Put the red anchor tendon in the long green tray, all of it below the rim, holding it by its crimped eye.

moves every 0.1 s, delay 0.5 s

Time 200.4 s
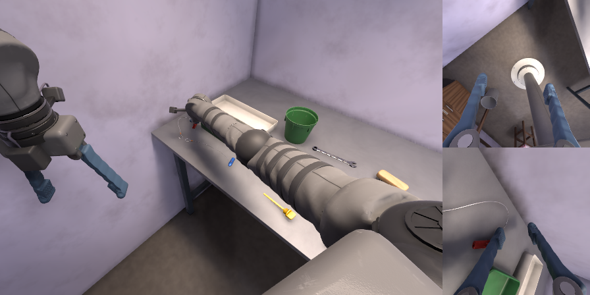C545 R465649460477563574481422560051e521591341 L434588307500600500600500507124e371522253

R493502485503511501500
R492502484503512500500
R491502484502513500500
R491502484502513500500
R491501484503512501500
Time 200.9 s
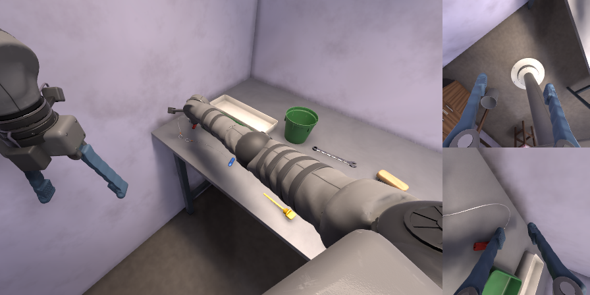C545 R464649458480562576485422560051e521594340 L434588307500600500600500507124e371522253

R491502483503512500500
R491502483503512500500
R492502484502511500500
R493502486502510500500
R496502491501507500500
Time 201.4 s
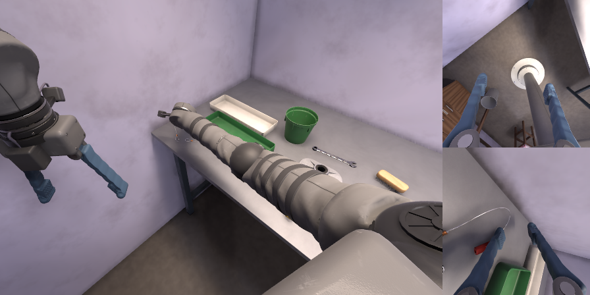C545 R460649453492559580495420559051e517597336 L434588307500600500600500507124e371522253

hold
hold
hold
hold
hold
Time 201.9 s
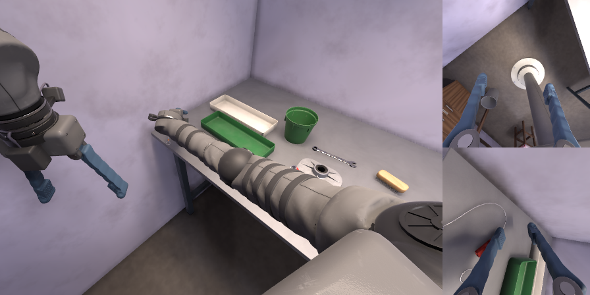C545 R457648446505556583504417556051e510598332 L434588307500600500600500507124e371522253

hold
hold
hold
hold
hold
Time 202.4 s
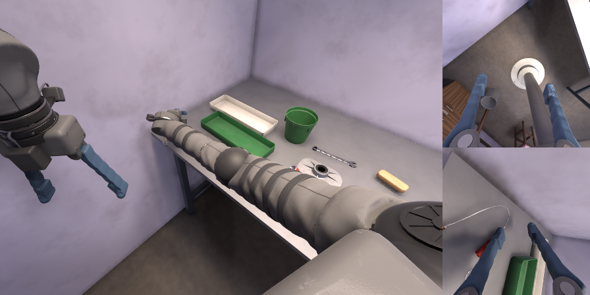C545 R456648446506556583505417556051e508597331 L434588307500600500600500507124e371522253

hold
hold
hold
hold
hold
